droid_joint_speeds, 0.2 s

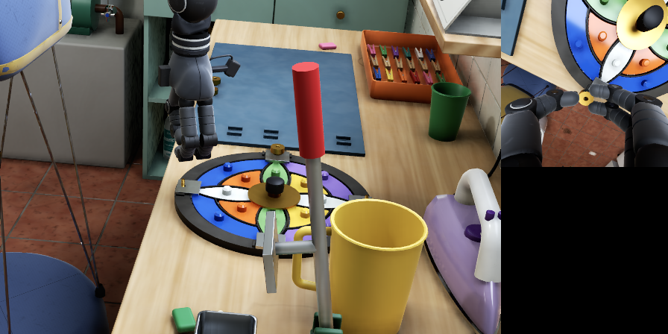R joints 130 59 -135 129 -71 10 -149, 573 -382 907, -1 1 -100, 53 -85 -2, 14, tips 0 -20 158, 15 17 160, -15 17 160. Torso joints 613. Base. Camera 869 -1579 1522, -14 88 -46, 98 19 7

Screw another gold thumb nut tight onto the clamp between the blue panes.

[-0.02, 0.15, -0.13, -0.10, 0.01, -0.13, -0.83, 1.00, 0.000, 0.000, 0.000, 0.000, 0.000, 0.000, 0.000, 0.000, 0.000, 0.001, 0.000, 0.000, 0.00]
